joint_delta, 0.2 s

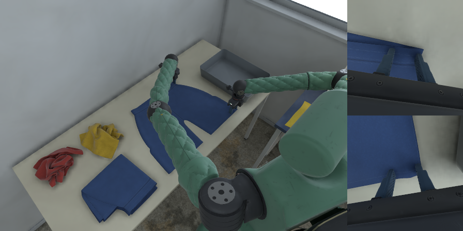R joints 71 52 -96 111 71 -74 38, 676 -244 15, 0 1 -100, 41 -91 -1, 42. L joints 72 7 -80 38 73 -80 56, 1032 44 15, 0 0 -100, 41 -91 0, 42. Torso joints 723. Base. Camera -51 439 1219, 55 -21 -81, -36 -93 -1

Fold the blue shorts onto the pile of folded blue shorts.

R499501500500500501499492 L500498500496500501498492 B500500500
